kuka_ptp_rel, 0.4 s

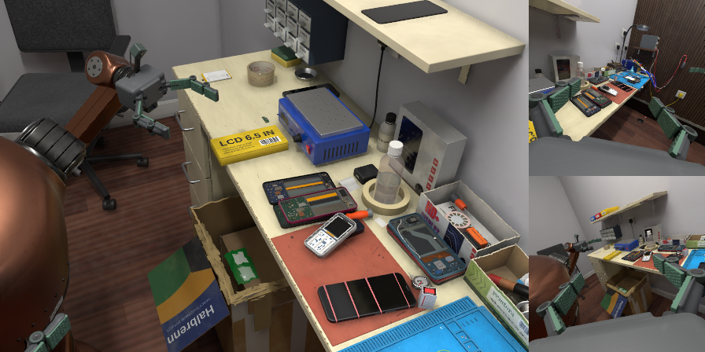R joints 52 47 -3 117 -58 63 -37, 516 -42 219, -7 99 -7, 100 7 -3, 138. L joints -23 21 90 137 -55 65 -40, 333 454 194, 97 -23 -8, -23 -97 -9, 138. Torso joints 99. Camera 792 -261 722, -30 71 -64, 92 39 0

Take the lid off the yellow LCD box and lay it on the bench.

R: PTP_REL {A1 1.08, A2 1.55, A3 -0.14, A4 0.91, A5 0.86, A6 -1.38, A7 0.67}
L: PTP_REL {A1 -0.56, A2 0.12, A3 1.00, A4 -0.01, A5 1.43, A6 -0.54, A7 -0.19}
SET_torso({t1 -7.6})
